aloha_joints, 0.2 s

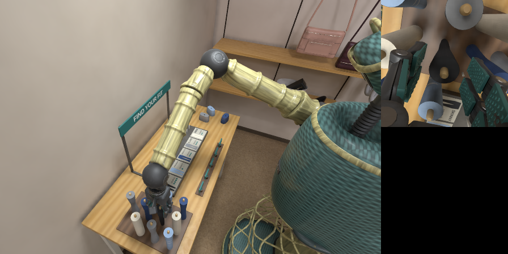R joints 114 -3 60 95 -65 -59 -1, 625 254 172, 0 0 -100, 100 -8 0, 56. Torso joints 720. Camera 413 579 963, 21 -71 -67, -95 -32 4
[1.994, -0.055, 1.043, 1.653, -1.127, -1.034, -0.024, 0.50, 0.720]

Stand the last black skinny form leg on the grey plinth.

[1.982, -0.065, 1.025, 1.651, -1.138, -1.012, -0.019, 0.50, 0.720]
